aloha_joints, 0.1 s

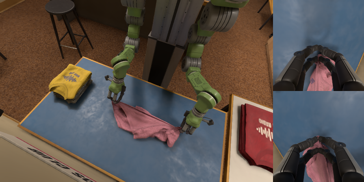R joints -12 -29 43 103 132 124 -21, 437 -141 878, 32 -2 -95, -93 20 -32, 0, tips 18 -7 145, 18 6 145, -18 4 144, -18 -5 145. L joints 19 -31 50 96 144 121 -59, 440 293 877, 32 0 -95, 95 0 32, 0, tips 18 3 147, 18 -6 149, -18 -7 148, -18 8 148. Torso joints 721. Base. Camera 763 94 1615, -51 -17 -85, -40 91 6
[0.331, -0.536, 0.878, 1.677, 2.521, 2.117, -1.031, 0.00, 0.018, 0.003, 0.147, 0.018, -0.006, 0.149, -0.018, -0.007, 0.148, -0.018, 0.008, 0.148, -0.216, -0.504, 0.757, 1.800, 2.301, 2.161, -0.364, 0.00, 0.018, -0.007, 0.145, 0.018, 0.006, 0.145, -0.018, 0.004, 0.144, -0.018, -0.005, 0.145, 0.721, 0.000, 0.000, 0.000]

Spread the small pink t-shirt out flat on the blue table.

[0.336, -0.526, 0.833, 1.716, 2.515, 2.124, -1.039, 0.00, 0.018, -0.024, 0.129, 0.018, 0.036, 0.118, -0.018, 0.033, 0.119, -0.018, -0.032, 0.119, -0.217, -0.521, 0.769, 1.793, 2.308, 2.152, -0.356, 0.00, 0.018, 0.016, 0.131, 0.018, -0.027, 0.122, -0.018, -0.027, 0.123, -0.018, 0.028, 0.122, 0.719, 0.000, 0.000, 0.000]
